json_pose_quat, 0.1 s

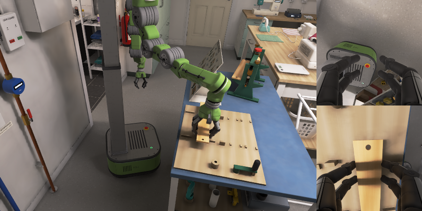R 262 -712 917, -8 3 -100, -90 43 9, 49, tips 18 -33 146, 18 32 146, -18 32 146, -18 -32 146. L 135 387 553, -6 -20 -98, 98 19 -10, 40, tips 18 28 147, 18 -27 147, -18 -27 147, -18 27 147. Base. Camera -126 -1400 1574, 20 80 -56, 98 -22 3
{"right": {"position": [0.262, -0.712, 0.917], "rotation": [0.024, 0.533, -0.845, -0.035], "gripper": 0.049, "thumb": [0.018, -0.033, 0.146], "index": [0.018, 0.032, 0.146], "middle": [-0.018, 0.032, 0.146], "ring": [-0.018, -0.032, 0.146]}, "left": {"position": [0.135, 0.387, 0.553], "rotation": [0.040, 0.630, 0.770, -0.096], "gripper": 0.040, "thumb": [0.018, 0.028, 0.147], "index": [0.018, -0.027, 0.147], "middle": [-0.018, -0.027, 0.147], "ring": [-0.018, 0.027, 0.147]}, "base": [0.000, 0.000, 0.000]}

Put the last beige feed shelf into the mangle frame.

{"right": {"position": [0.262, -0.712, 0.930], "rotation": [0.023, 0.533, -0.845, -0.038], "gripper": 0.034, "thumb": [0.018, -0.019, 0.143], "index": [0.018, 0.012, 0.141], "middle": [-0.018, 0.013, 0.142], "ring": [-0.018, -0.013, 0.142]}, "left": {"thumb": [0.018, 0.029, 0.147], "index": [0.018, -0.028, 0.147], "middle": [-0.018, -0.028, 0.147], "ring": [-0.018, 0.028, 0.147]}}
